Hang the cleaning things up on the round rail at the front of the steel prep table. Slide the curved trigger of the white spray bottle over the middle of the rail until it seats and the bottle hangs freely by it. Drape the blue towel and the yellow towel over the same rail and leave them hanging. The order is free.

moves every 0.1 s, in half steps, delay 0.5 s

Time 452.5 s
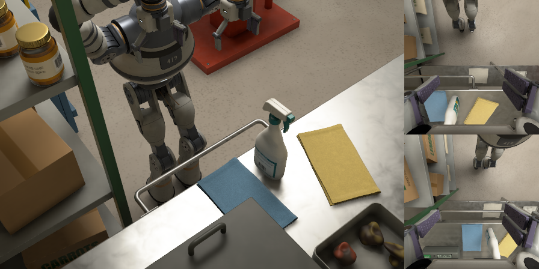C549 R462707501500600500580500560120e403681507 L515722530500600500580500560120e532681594

hold
R503506495500496500500 L508504495498506499500
R511516486500488500493 L517512487498514496493
R520526475497480501500 L529520478500524493500
R525534466496474500496 L539524470498532492489
R526538464496470500500 L546528467497538489500
R527540463497468501497 L547528468496538488485
R529540464496470500500 L546528467496538488500
R529540464496470500496 L547530465495538490496
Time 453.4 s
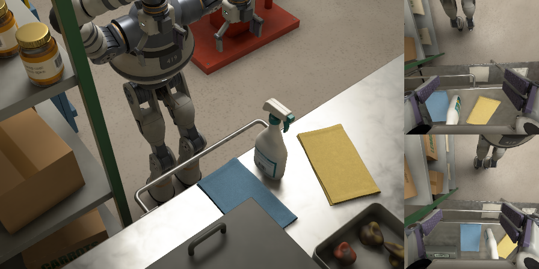C549 R463709499500600500577500564113e403682506 L518723529501600499584500554120e533681593

R529540464496468500500 L547530465495538490500e524526487
R527540463496468500496 L546528467496538488496
R528540461496470500500e520528475 L548528466496540488500
R527540463496470500496e521526477 L547530465496540488497
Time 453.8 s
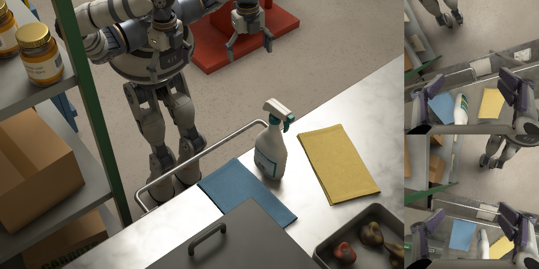C549 R469717491500600498562502579106e407685502 L527729522508600496595494531105e536685589

R530540462496470500500e520524482 L547530465496538491500
R529538464496470500496 L546528467495538490496
R527540463496468500500 L546528467496538488500
R527538463496468500496 L546526467496538488496
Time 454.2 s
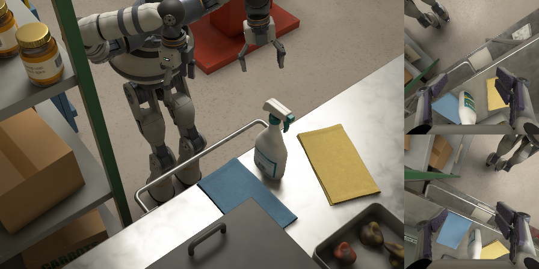C549 R474725484500600495543504590098e411689498 L536735515513599491599487505097e540690586

R527540463496470500500 L547528465496538488500
R529540464496470500496 L547530465495538490496
R529538464495470497500 L547530465495538490500
R529538464496468500496 L547528465495538490496
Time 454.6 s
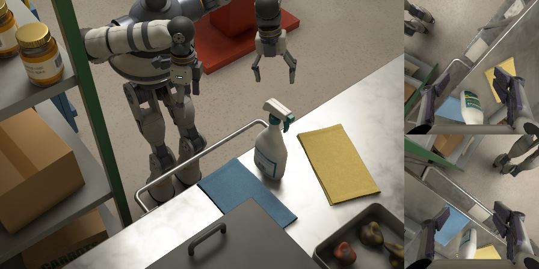C549 R480733476501600493523506597089e416694494 L545741508516597484596481478089e543695584

R527538463496470500500 L546528467496538488500
R530540462496470500496 L546530467496540488496
R530540462494470499500e523532488 L546530467496538488500
R529540464494468499497 L547528465495538490496
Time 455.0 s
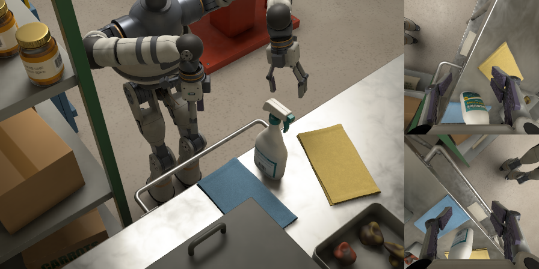C549 R486741468502600491500509600081e420699491 L555747501518596477585473454081e546700581

R527540463496470500500 L547528465495538490500
R527538463496470500496 L547526465495538490496
R530538462497470498500 L545528464496538488500
R530538462496470500497 L545528464496538488500
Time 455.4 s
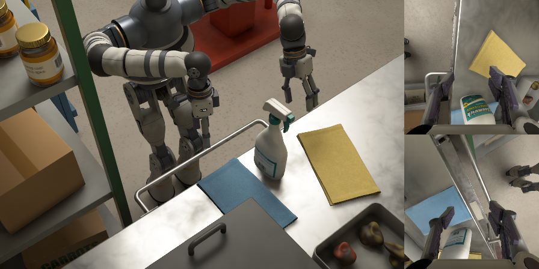C549 R492750461504599490479511597072e426704489 L564753494518594470567466434072e549705579

R525534466496472500500 L540524468495534490500
R521528473496478500500 L533520476493528491500
R515518483497486498500 L522512483495518492500
R507508492 L511506490498508496497
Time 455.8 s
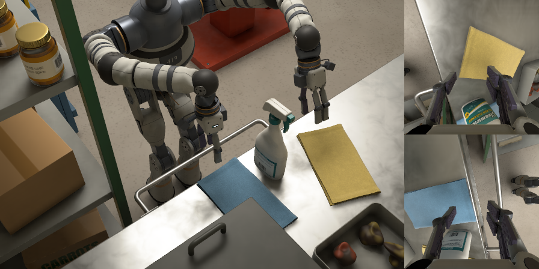C549 R497758453507599489458513590065e432710488 L573759487515592463545461419064e550713575

R502502497498498499500 L503502495
hold
hold
hold
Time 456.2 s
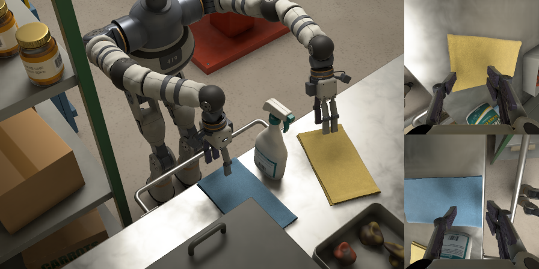C549 R502764447509599488442515580062e439716488 L581763482511590458523456413064e548720568

R500500500
hold
hold
L502518501502500501500
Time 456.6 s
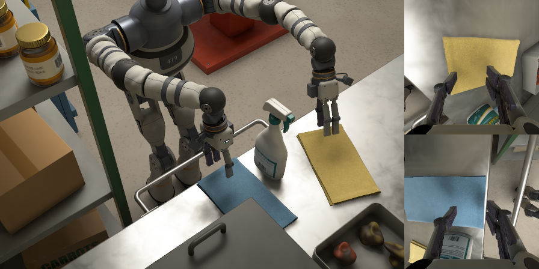C549 R503765446509599487441516579062e440717489 L581764481511590457521456413061e547722566

L503536502505500503500
L503544499505500503500
L501536498503500502500
L498524499502500501500
L499518502502500501500
L498514508506500501500
L497512517511500502500
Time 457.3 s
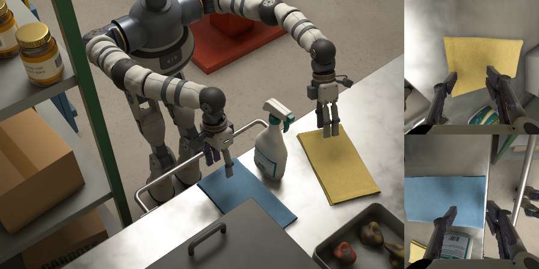C549 R502765446509599487441516579062e440717489 L582767481511590458521457412061e546724565

L493508526514500504500
L492506537517500506500
L491504539519500504500
L491502534517500503500
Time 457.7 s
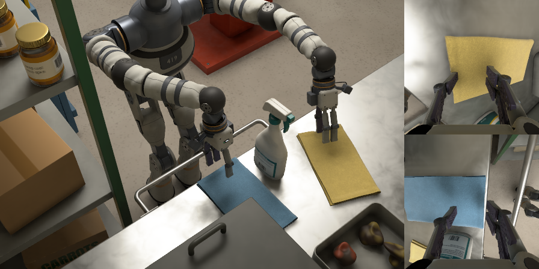C549 R502765446509599487441516579062e440717489 L582772481510591460522459411060e546726564

L494488522
L498474511
L498464511501500498500e502488504
L496466514503500499500e502486508
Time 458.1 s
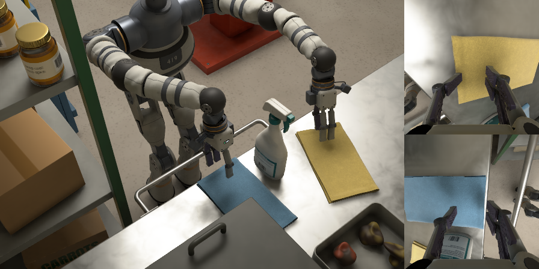C549 R503765446509599487441516579062e440717488 L580774486507595469523468408058e546726564

L497476510503500499500e499488506
L497492505
hold
L502498501
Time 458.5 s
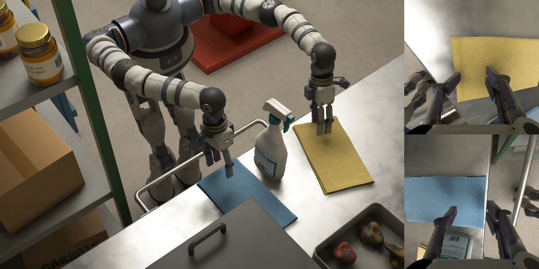C549 R503765446509599487441516579062e440717488 L579772491506597476523475406059e546723565

hold
hold
hold
hold
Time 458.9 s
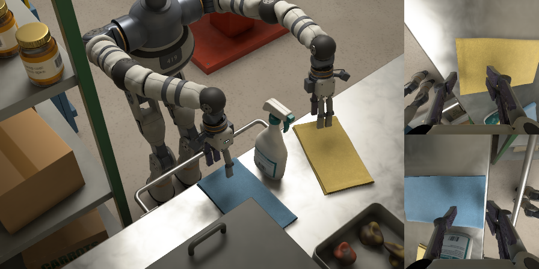C549 R503765446509599487441516579062e440717489 L579767493507597477523476406061e546721567

Re503486507
Re504474512
R500500500e509470517
Re510474518 L500500500
Re511474521
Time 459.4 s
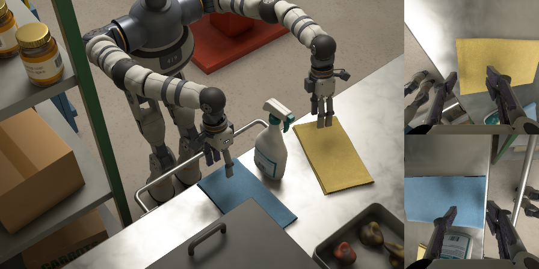C549 R503765446509599487441516579062e440717489 L579767493507597477523476406061e546721567

Re514478520
Re515478521
Re519480523
Re519484523
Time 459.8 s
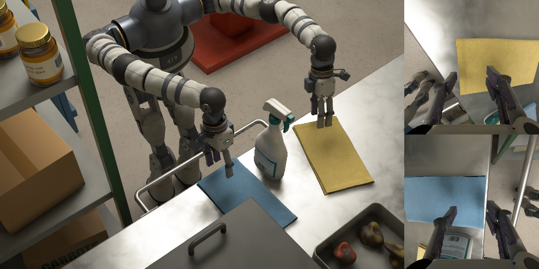C549 R503766446509599487441516579062e441713491 L579767493507597477523476406061e547721567

Re516488519
hold
hold
hold
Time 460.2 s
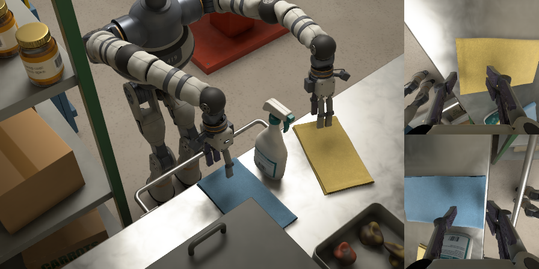C549 R503765446509599487441516579062e444708495 L579767493507597477523476406061e546721566

hold
hold
R502520504 L499518502503500502500
R503538507 L499534506507502504500
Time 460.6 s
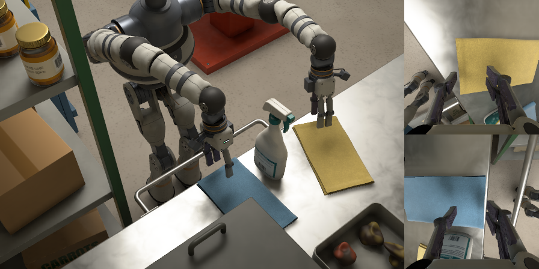C549 R502765446509599487441516579062e447706498 L579767493507597477523476406061e546721566

R503546507 L500540504507502504500
R502536501 L501534503
R500526500 L500524500502500501500
R500518500500500500486 L500518500502500501487
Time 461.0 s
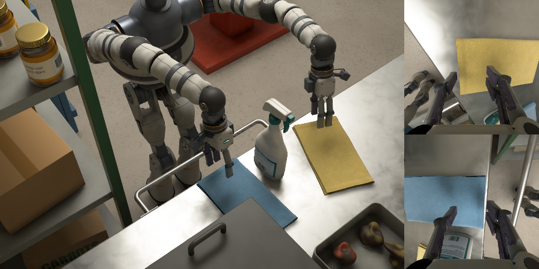C549 R502765446509599487441516579062e447706498 L579767493507597477523476406061e546721567

R500512500
R500508500
R500504500
L500506496
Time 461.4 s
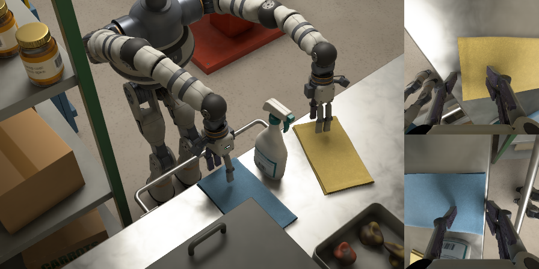C549 R503773447509599487441516579062e447707498 L579773494504598481522480405061e546725565

R504504493498500499490 L503506495498500499487
R504504493498500499490 L503508495
R507504488497500498493
hold
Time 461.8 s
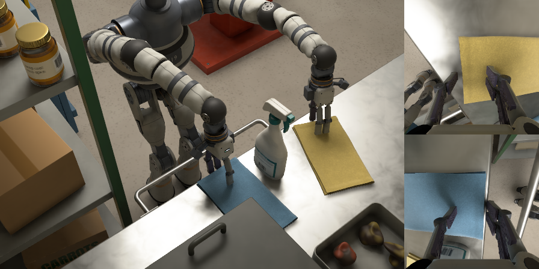C549 R503775448509599488441515579058e447708498 L579775494504598482522482404056e545726564

hold
hold
hold
hold
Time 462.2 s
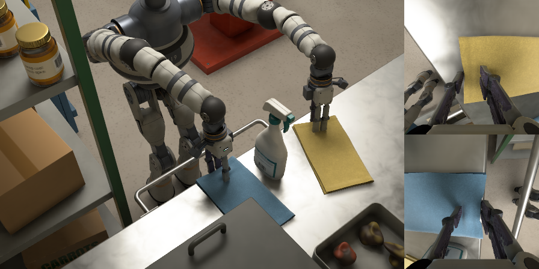C549 R502776449508599489441514579041e447708498 L578775495505598482522481404035e546726564

hold
hold
hold
hold
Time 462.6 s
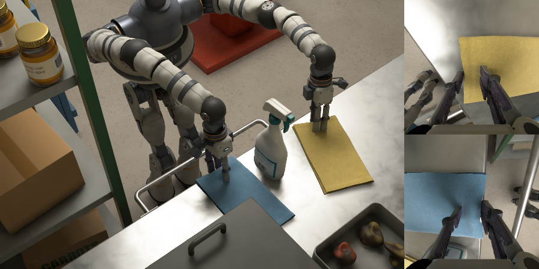C549 R502776449508599489441513580041e447708497 L578775495504598482522481404035e546726565

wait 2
R509504485496500495490 L502508492500500500490
R509504485496500495490 L502508492500500500490
R509504485495500497490 L502508492499500502490
hold
L503508495500500500490
R513504482494500494490
L503506495500500500500
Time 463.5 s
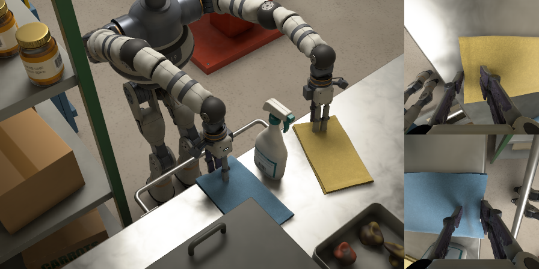C549 R502776449508599490441513580038e447708497 L578775495505598482522481404035e546726564

hold
hold
hold
hold
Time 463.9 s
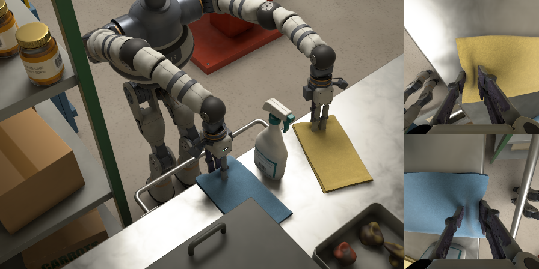C549 R501776450508599490441513580033e447707497 L578775494504598482522481404025e546726564

hold
R515504479493500496490 L505508496502500501490
R515504479493500496490 L505508496502500501490
R517506475494500494490 L504510493502500501490
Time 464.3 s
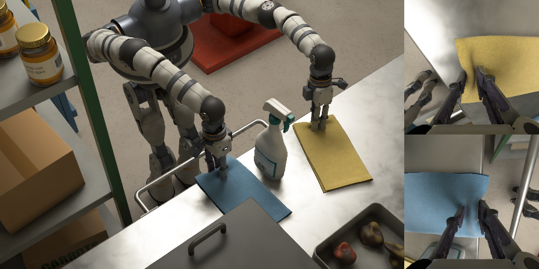C549 R501776450507599490441512580028e446707498 L578775494505598481522480405021e546726565

R516506477496500495490 L504510493500500500490
R517506475494500494490 L503512495502500501494
R517506475493500496490 L505510496502500501494
R504510493500500500493 L501510498502500501494
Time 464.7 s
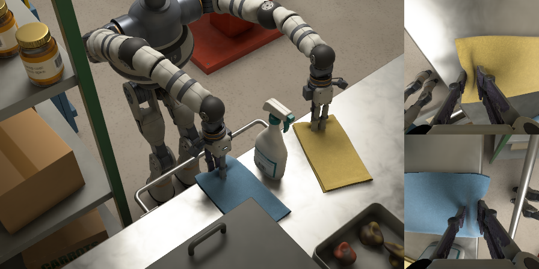C549 R501776450507599490441512579025e446707498 L578775494505598481522480405021e546726565

R500508500500500500494 L500510500500500500495
R501508498500500500495 L501510498502500501495
R501508498500500500495 L500510500502500501495
R500508500
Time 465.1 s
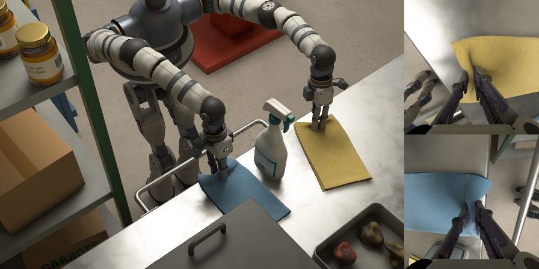C549 R502776448509599488441515579014e446707498 L579776494505598481522480405012e546726565

hold
hold
hold
R497490501 L493486503501498498500
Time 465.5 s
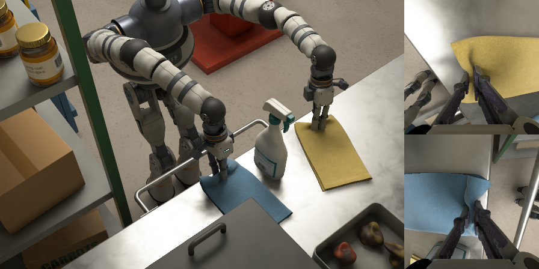C549 R503776447510599487441517579009e447707497 L579776494504598480523480405008e546726565

R493472503 L487458506499496497500
R491446504497500501500 L481424508495492497500
R487430506496500500500 L477402512493492496500
R486430508 L474400512493492496500e498450527
R487432506498500499500 L475402511495492497500e491454523
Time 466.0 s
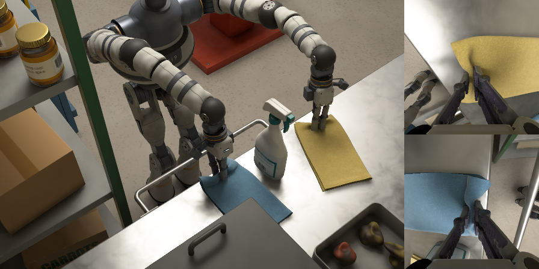C549 R503776447510599487441517579009e446707498 L579775494505598480523480405008e547726565

R490430505497500498500 L473404510495490497500e486456515
R487432506 L472404509493490496500
R485430505498500499500 L466402505492490493500
R485432505498500499500 L457408502492490493500
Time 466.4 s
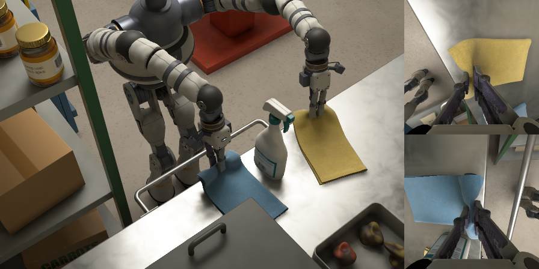C549 R501764448510598485441518579009e444702500 L575759495509597477526475407008e549716571

R479434504496500500500 L445422495493488496500
R472436500496500500500 L434434489492488498500
R464442497 L424452483493486500500
R459448494 L418466477495486501500
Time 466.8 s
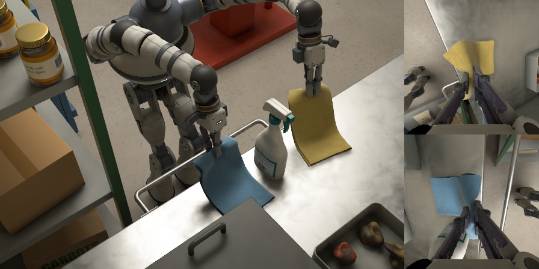C549 R498750450511598483441520578009e441695503 L569739497514595473531469410008e546706575

R452456490501502503500 L416478473495486501500
R449464488503502507500 L414484472495488501500e461490476
R447470487505500508500 L414490472495488501500
R445476486505500508500 L414492472495486501500
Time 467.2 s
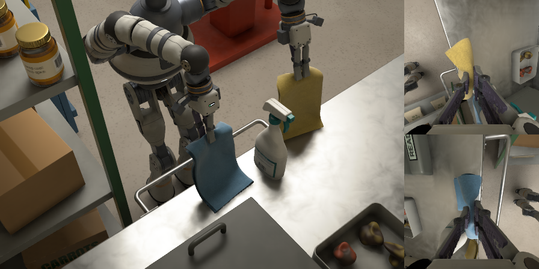C549 R493736450512597481442523578009e437690506 L557723496519593469537464415008e539697576

R441482486505502508500 L414492472495486501500
R441486486503502507500 L416490473495488501500
R454492487503500507500 L434492477496492500500
R468496490 L456494483497494501500
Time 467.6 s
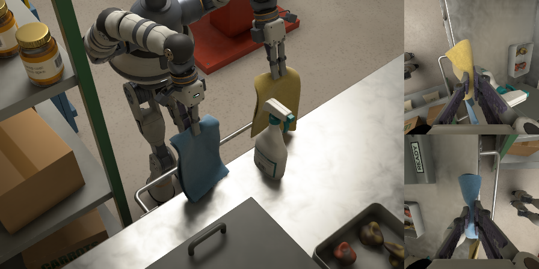C549 R484726448510598482442520579009e433688506 L539718491522592467545461420008e530693572

R486498496 L479498492
hold
L500502500
hold
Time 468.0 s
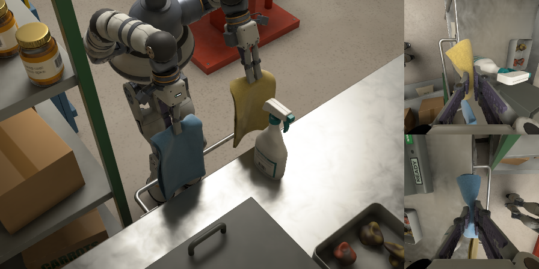C549 R472723446506599485441516579009e429687504 L522716486525591467553459426008e519691567

R500502500502500501500 L501502498498498499500
hold
hold
hold
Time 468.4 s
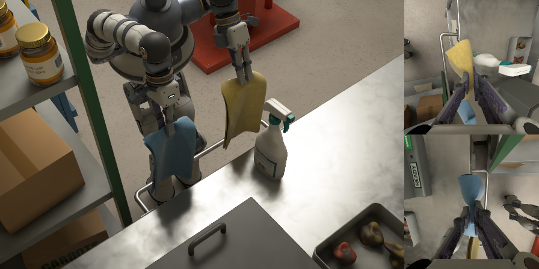C549 R469722445505599485441515579009e427687504 L518715484525591466554458427008e514691564

hold
L500500500
hold
hold
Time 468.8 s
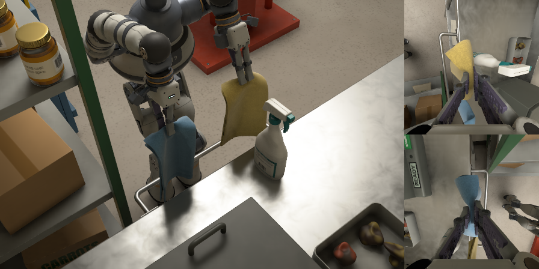C549 R469722445504599486441514579009e427687503 L518716484526590466554457428008e514691565

hold
hold
hold
hold
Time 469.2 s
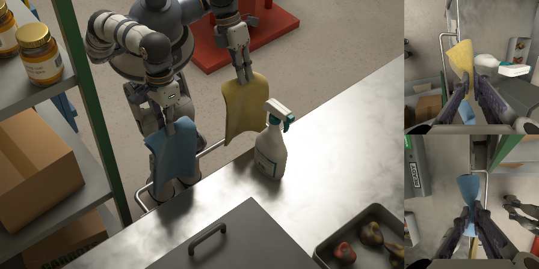C549 R469722445504599486441514579009e427687503 L518716484525590466554457428008e514691565

hold
hold
hold
hold
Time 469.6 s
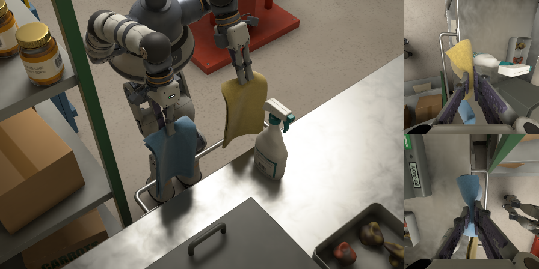C549 R469722445504599486441514579009e427687503 L518716484525590466554457428008e514691565

hold
hold
hold
hold
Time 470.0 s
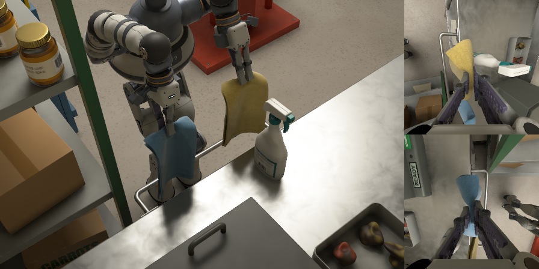C549 R469722445504599486441514579009e427687503 L518716484525590466554457428007e514691565

hold
hold
hold
hold
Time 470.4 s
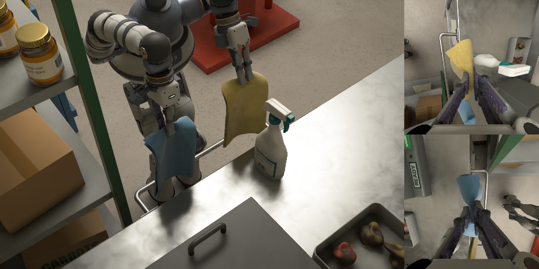C549 R469722445504599486441514579009e427687503 L518716484525590466554457428007e514691565

hold
hold
hold
hold
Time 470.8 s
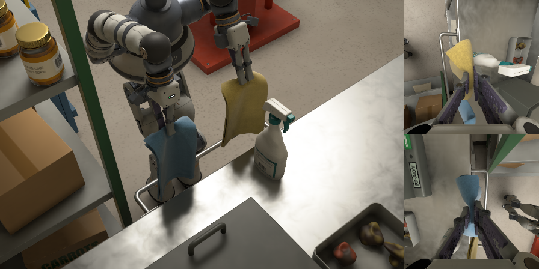C549 R469722445504599486441514579009e427687503 L518716484525590466554457428007e514691565

hold
hold
hold
hold
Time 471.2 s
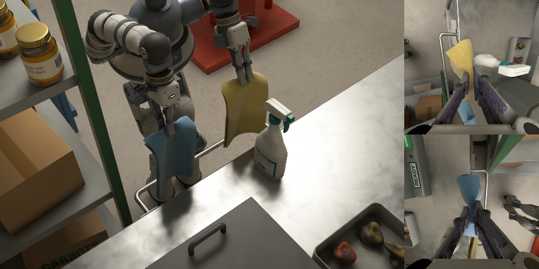C549 R469722445504599486441514579009e427687503 L518716484525590466554457428007e514691565

hold
hold
hold
hold
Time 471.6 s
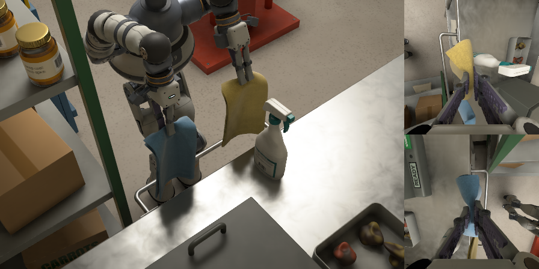C549 R469722445504599486441514579009e427687503 L518716484525590466554457428007e514691565

hold
hold
hold
hold
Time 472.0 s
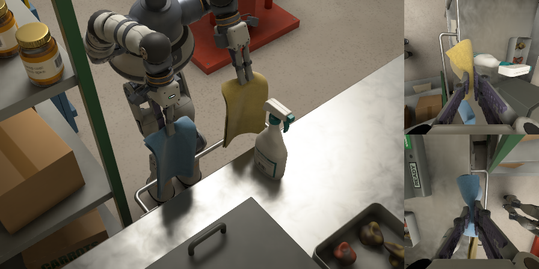C549 R469722445504599486441514579009e427687503 L518716484525590466554457428007e514691565

hold
hold
hold
hold
hold
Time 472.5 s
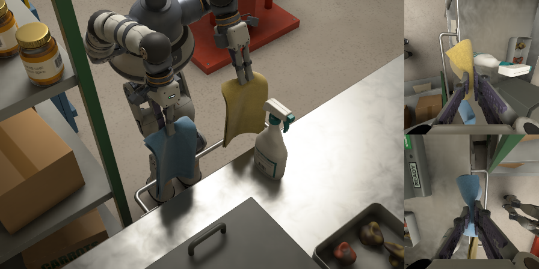C549 R469722445504599486441514579009e427687503 L518716484525590466554457428007e514691565

R502518497503500502500 L492508509506500506500
R504538493507500504500 L487520518513500510500
R503566495508500507500 L489552514520498514500
R499582502509500508500 L495584509523498516500e525534478
R496592507511500509500 L499606502523500516500e533548473
R492592509512500507500 L503608499520500517500
R492590509510500506500 L503608495520500517500
